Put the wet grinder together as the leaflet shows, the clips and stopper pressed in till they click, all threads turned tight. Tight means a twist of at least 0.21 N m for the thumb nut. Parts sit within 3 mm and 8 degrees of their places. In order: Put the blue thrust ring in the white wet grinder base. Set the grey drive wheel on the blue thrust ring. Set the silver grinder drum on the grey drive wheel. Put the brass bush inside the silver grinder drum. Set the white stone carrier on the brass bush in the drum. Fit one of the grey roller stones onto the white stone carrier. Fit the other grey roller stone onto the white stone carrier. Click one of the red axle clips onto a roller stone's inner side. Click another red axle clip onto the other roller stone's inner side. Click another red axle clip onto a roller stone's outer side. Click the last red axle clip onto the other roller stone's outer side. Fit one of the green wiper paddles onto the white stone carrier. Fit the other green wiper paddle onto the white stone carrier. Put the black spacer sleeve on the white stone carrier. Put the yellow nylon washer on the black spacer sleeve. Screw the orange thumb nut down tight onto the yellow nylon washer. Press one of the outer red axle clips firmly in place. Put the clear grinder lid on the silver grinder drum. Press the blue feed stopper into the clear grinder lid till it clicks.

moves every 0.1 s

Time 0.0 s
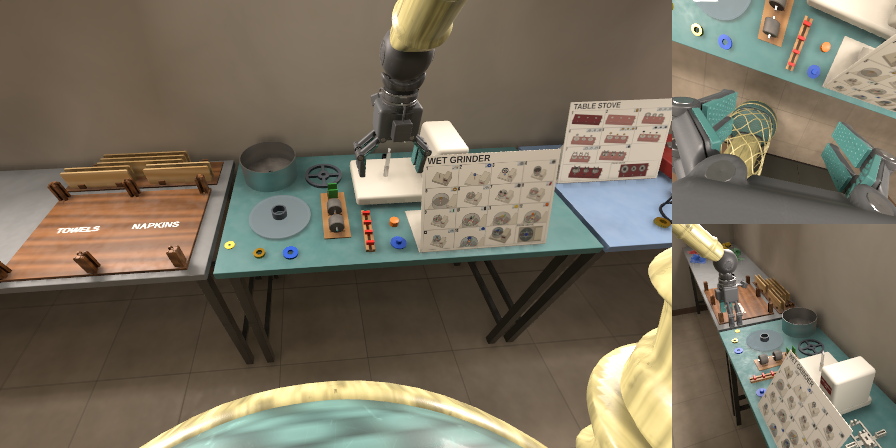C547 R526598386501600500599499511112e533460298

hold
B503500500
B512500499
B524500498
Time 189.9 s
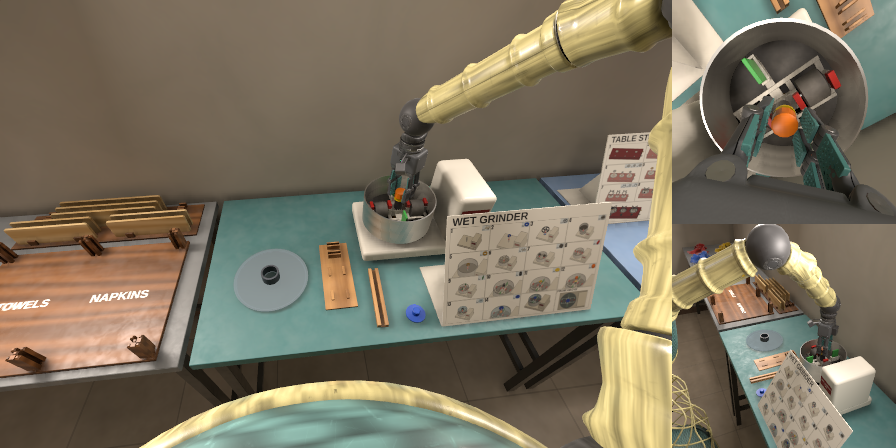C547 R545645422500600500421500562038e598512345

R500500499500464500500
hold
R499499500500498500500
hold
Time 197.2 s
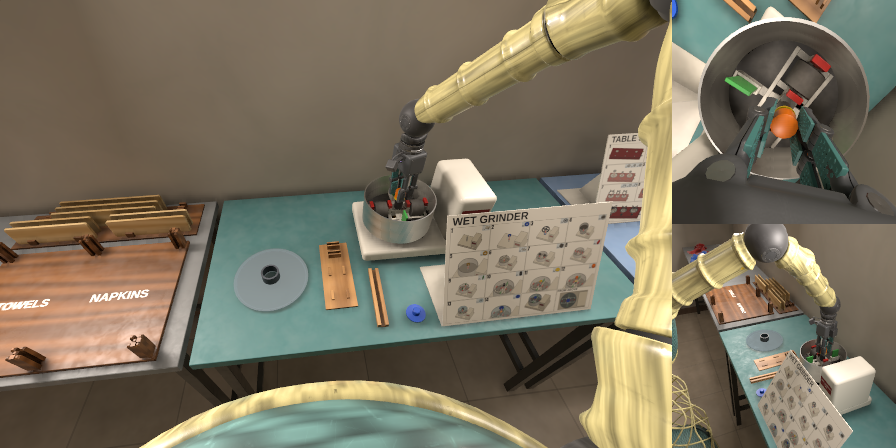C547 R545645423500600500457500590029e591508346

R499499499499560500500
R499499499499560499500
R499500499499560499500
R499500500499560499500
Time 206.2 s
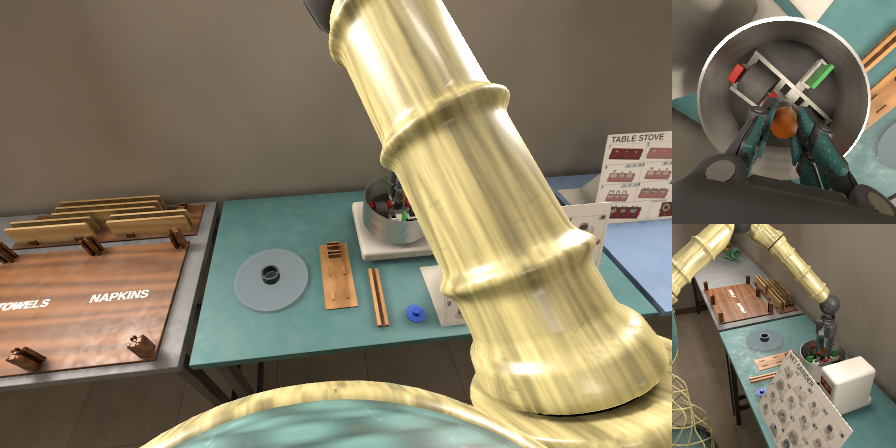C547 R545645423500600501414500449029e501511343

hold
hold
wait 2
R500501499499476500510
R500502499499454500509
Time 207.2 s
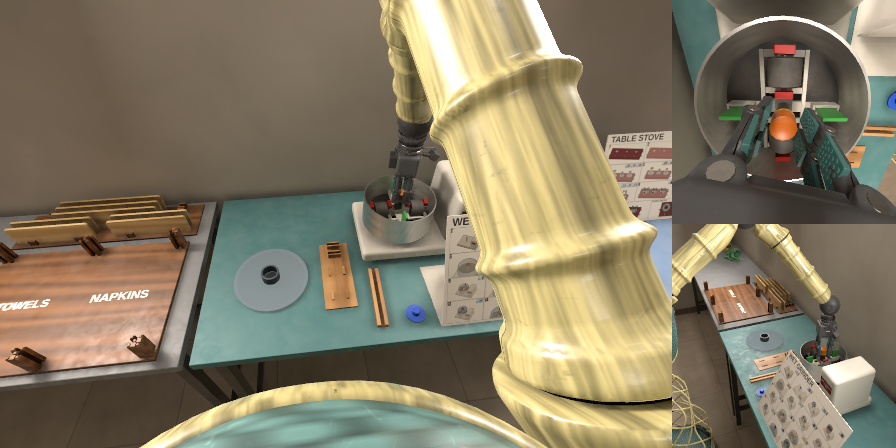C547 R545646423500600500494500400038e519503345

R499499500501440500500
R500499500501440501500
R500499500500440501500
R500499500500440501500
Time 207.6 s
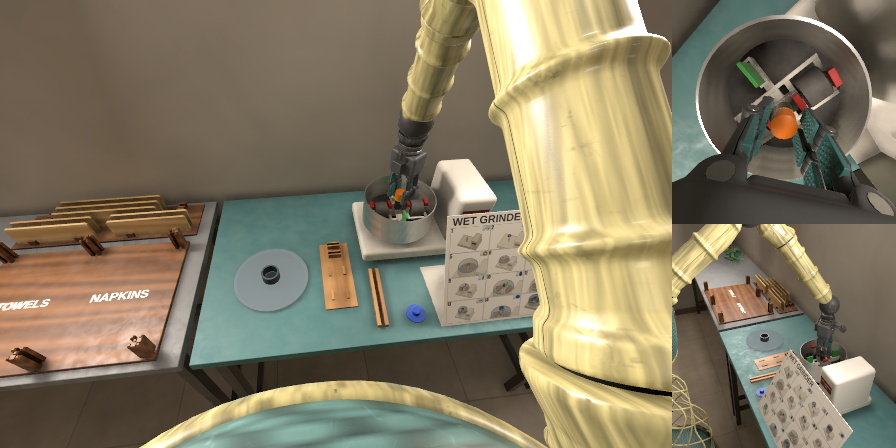C547 R545646423500600500575500434038e536498345

R499499500500440500500
R500499500501440500500
R500499500501441501500
R500500499500441501500
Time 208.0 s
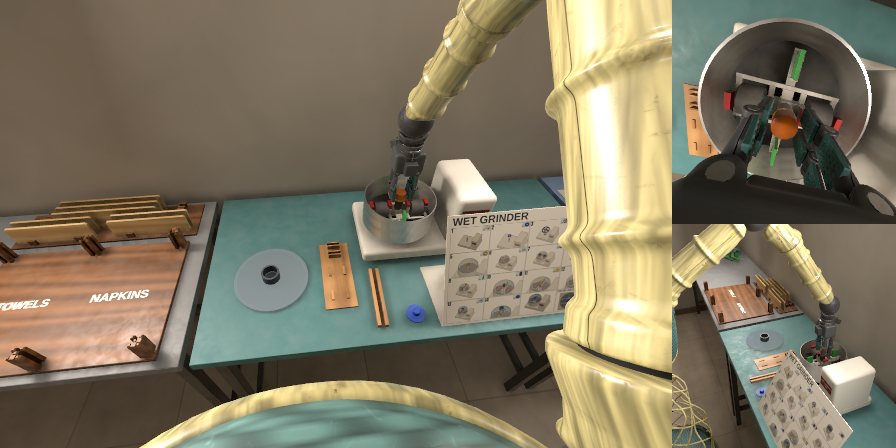C547 R545646423500600501599500517038e555497346

R500500499500440500500
R500500500501440500500
R500499500501440500500
R500499500500440500500
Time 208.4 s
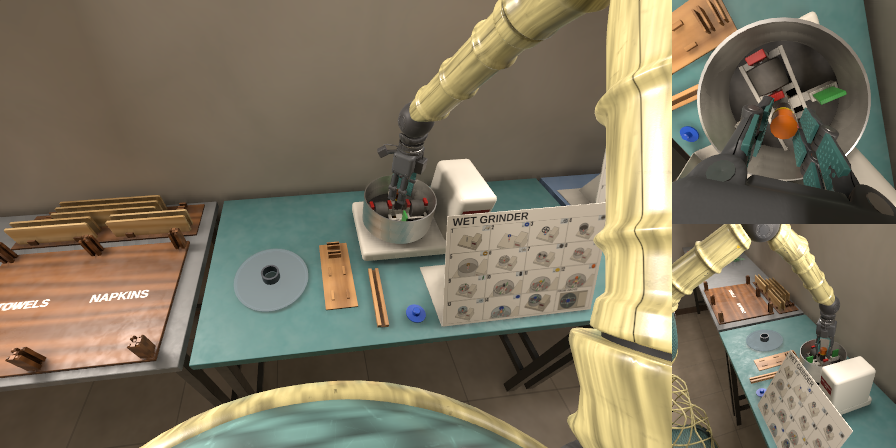C547 R545646423500600500548500588038e573501346

R500499500500440500500
R500500500500440501500
R500500500501441501500
R500500500501441500500
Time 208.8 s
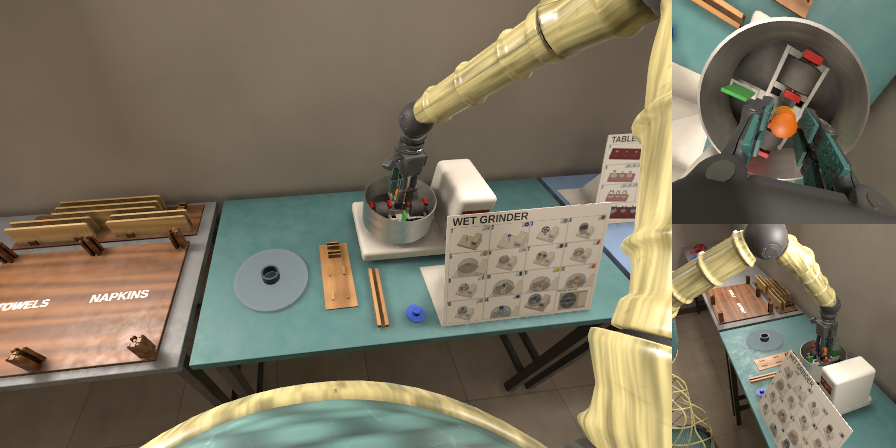C547 R545646423500600500462500592038e590508346

R500499499501441500500
R499500499500442500500
R500500500500458500500
R500500500500481500500
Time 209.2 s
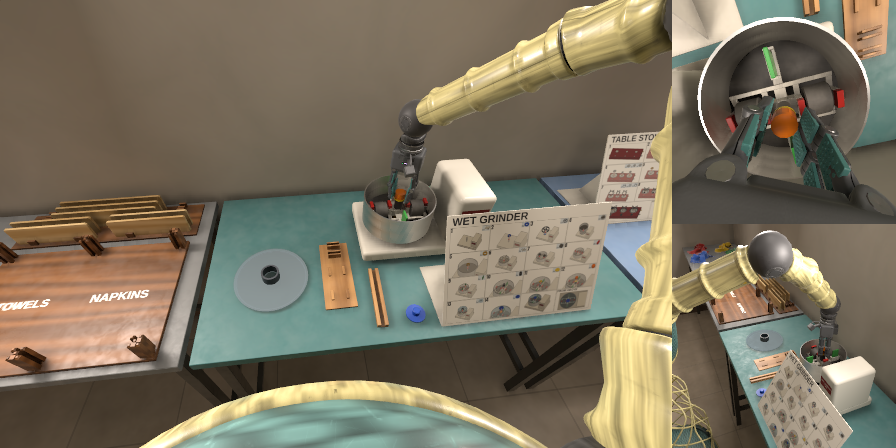C547 R545646423500600500407500537038e601515346

hold
hold
hold
hold
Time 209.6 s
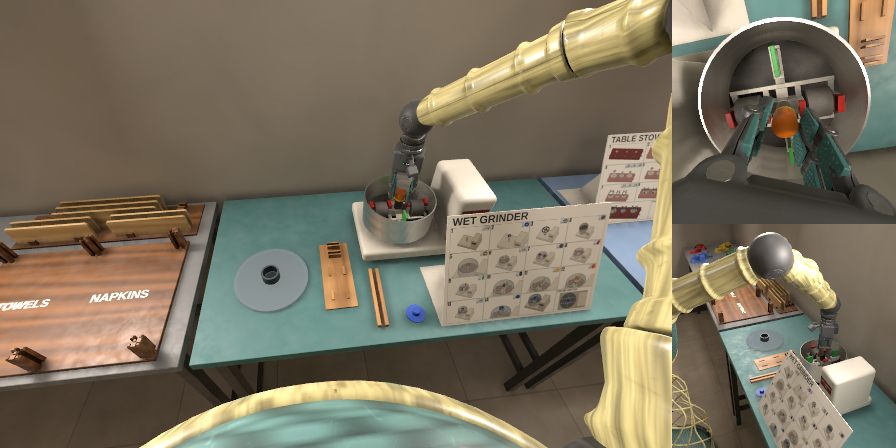C547 R545646423500600500406500534038e602516346

R500500500500523500484
R499500500500546500500e480485500
R498499500500555500500
R499499499499556500500
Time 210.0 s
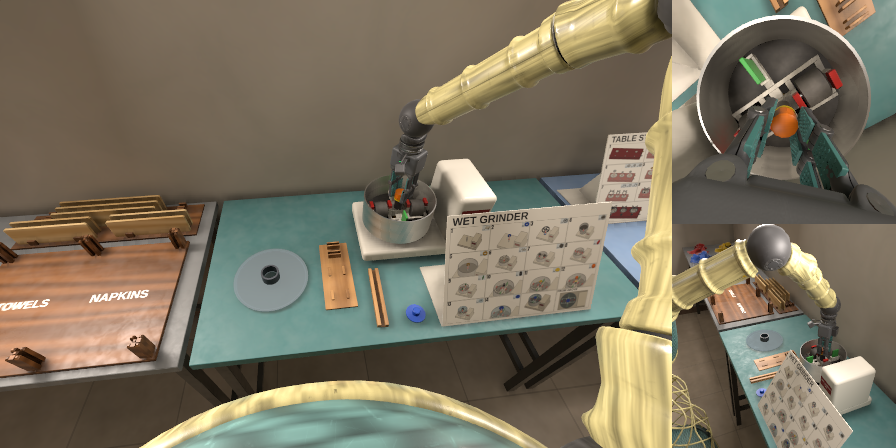C547 R545646423500600500436500577029e595511346

R499499499499556500500
R498500499500556500500
R498500500499556499504
R498500500499556499500
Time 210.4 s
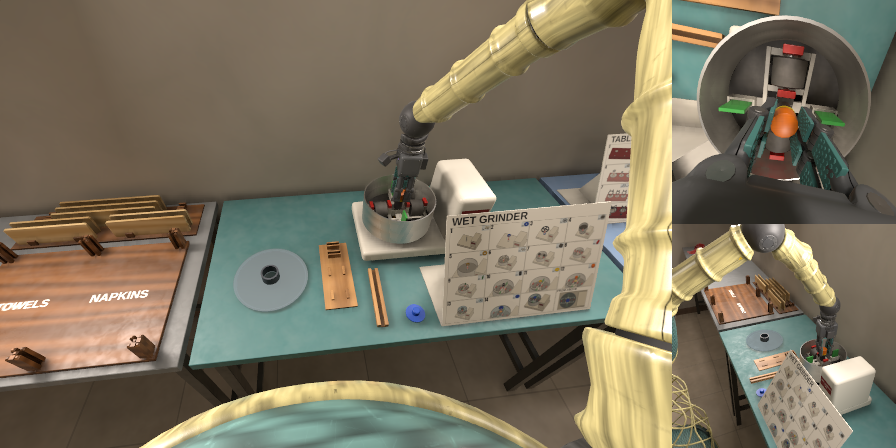C547 R545646423499600500514500599029e580503346

R498500500499556499500
R498500500499556500500
R498500500499556500500
R499500501499556500500
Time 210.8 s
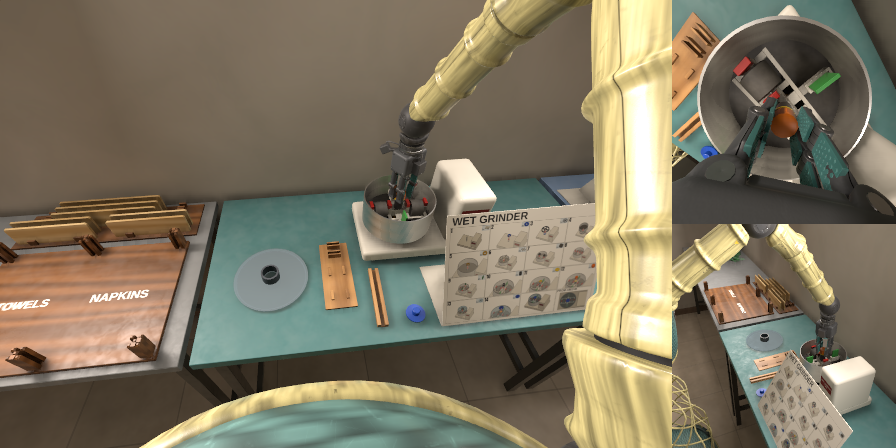C547 R545646422500600500583500555029e563498346

R499501501499556500500
R499501501499556499500
R499501501499556499500
R499501501500555499500
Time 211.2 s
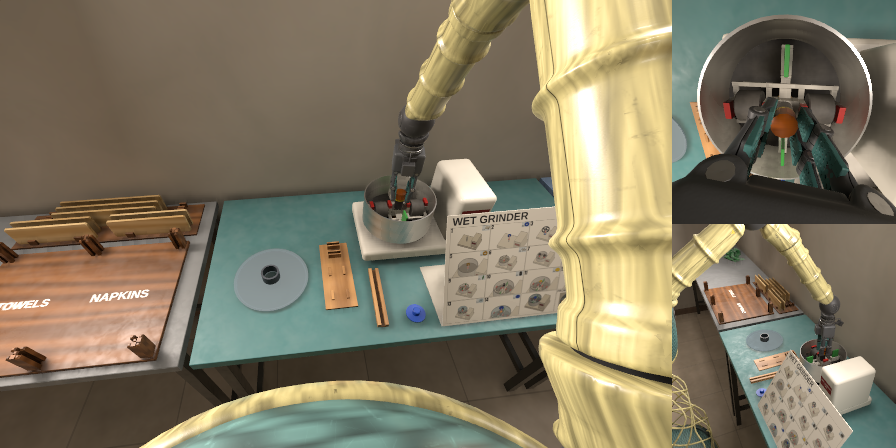C547 R545646423500600500597500475029e546497345

R499501500500556499500
R500502500499556499500
R500502500499556499500
R500502500499554499500
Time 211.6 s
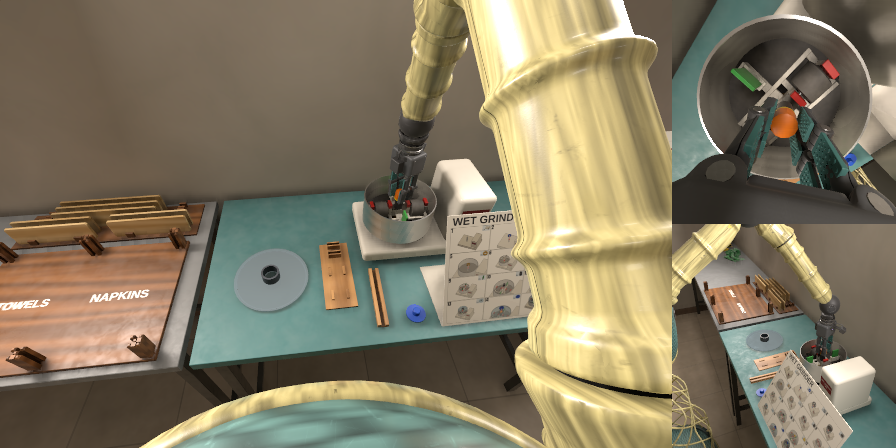C547 R545645423500600500547500412029e529499345

R500502500499548499500
R500502499499540499500
R501502499499530499500
R501502499499522499500
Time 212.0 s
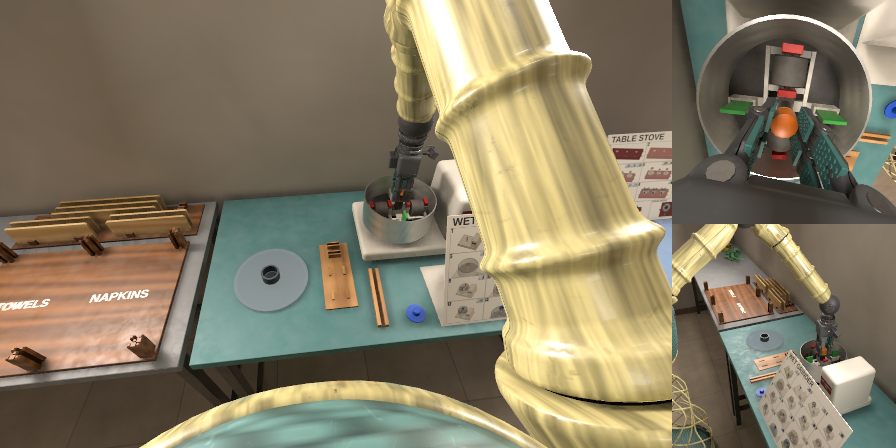C547 R545645423500600500488500401029e517503344

R501502499499512499500
hold
hold
R501502499499505500500
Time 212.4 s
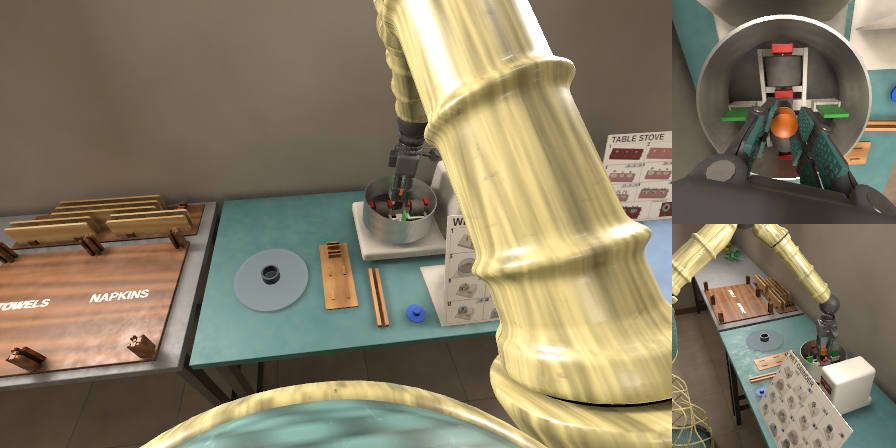C547 R545645423500600500477500403029e515504344

R501502499499511500500
R500502498499521500500e492505501
R500502498499529500500e497502501
R500502498499529500500e501501501
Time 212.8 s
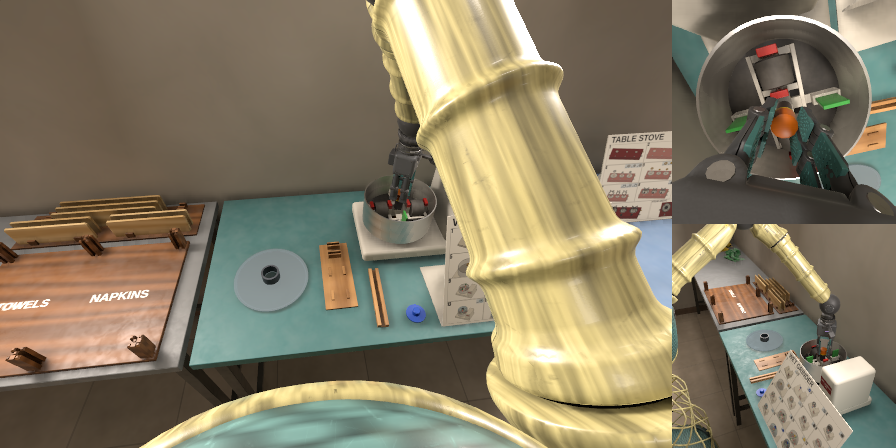C547 R545646423500600500451500413029e513505344

R500502498499523500500e506499501
R500502498499513500500
hold
hold
